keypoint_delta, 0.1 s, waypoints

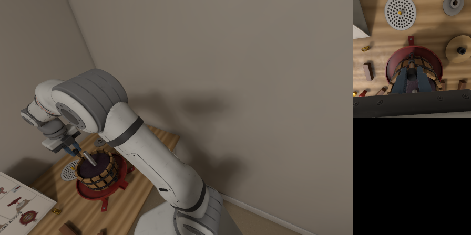R -459 526 339, 3 100 -1, 40 0 91, 19. Base. Camera 765, 0 68 73, 100 0 0

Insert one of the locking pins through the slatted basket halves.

R501515499505501520490500484 B501500500
